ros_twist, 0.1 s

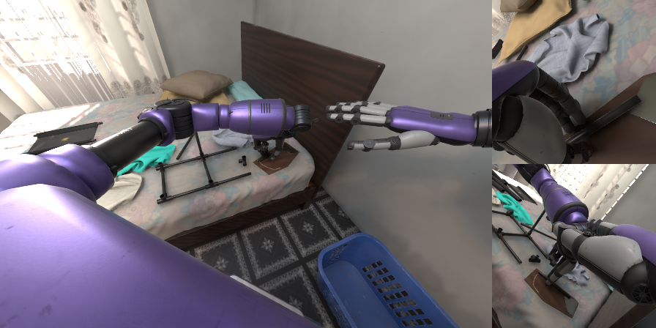R 778 -166 272, 10 39 -91, 24 88 41, 85, tips 120 154 151, 60 256 163, 10 275 171, -40 259 164, -86 217 143. L 907 203 29, -3 1 -100, -44 -90 0, 33, tips 27 -52 217, 41 -112 219, 11 -110 219, -18 -72 107, -38 -69 97. Camera 219 33 671, 63 29 -72, 41 -91 -1

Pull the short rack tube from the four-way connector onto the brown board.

right_twist: {linear: {x: 0.000, y: 0.000, z: 0.000}, angular: {x: 0.00, y: 0.00, z: 0.00}}
right_gripper: {position: 0.086}
right_thumb: {thumb_x: 0.000, thumb_y: 0.000, thumb_z: 0.000}
right_index: {index_x: 0.000, index_y: 0.000, index_z: 0.000}
right_middle: {middle_x: 0.000, middle_y: 0.000, middle_z: 0.000}
right_ring: {ring_x: 0.000, ring_y: 0.000, ring_z: 0.000}
right_little: {little_x: 0.000, little_y: 0.000, little_z: 0.000}
left_twist: {linear: {x: -0.005, y: 0.000, z: 0.037}, angular: {x: 0.00, y: 0.00, z: 0.00}}
left_gripper: {position: 0.036}
left_thumb: {thumb_x: -0.001, thumb_y: -0.038, thumb_z: 0.003}
left_index: {index_x: 0.000, index_y: 0.000, index_z: 0.000}
left_middle: {middle_x: 0.001, middle_y: 0.018, middle_z: -0.005}
left_ring: {ring_x: -0.001, ring_y: 0.006, ring_z: 0.028}
left_little: {little_x: 0.007, little_y: 0.007, little_z: 0.022}
